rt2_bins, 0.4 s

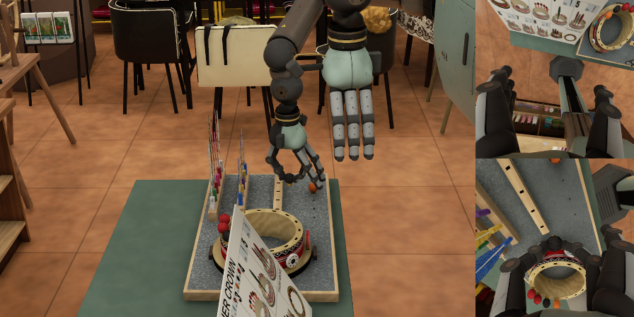R 432 -249 930, -1 0 -100, -88 47 1, 17, tips 0 -18 144, 23 78 145, 0 17 146, -23 87 141. L 387 214 1258, 0 0 -100, 0 -100 0, 126, tips 0 76 145, 23 -74 147, 0 -74 147, -23 -74 147. Base. Camera 588 1218 1727, -2 -89 -45, -100 5 -5

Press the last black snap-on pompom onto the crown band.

0 175 167 136 128 128 105 248 128 122 132 128 128 128 128 137 134 128 126 129 128 128 128 128 128 128 0 128 128 128 128 128 128 128 128 128 128 128 128 128 128 128
